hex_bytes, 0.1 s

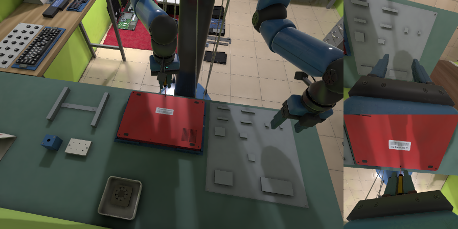R -17 527 452, 0 100 0, -99 0 -12, 18. L 368 497 262, 0 100 0, 99 -1 -16, 63. Base. Camera 633, 1 86 52, 100 -2 0

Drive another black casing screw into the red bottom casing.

80080080D800800800FEB80080080080080080054C800800800
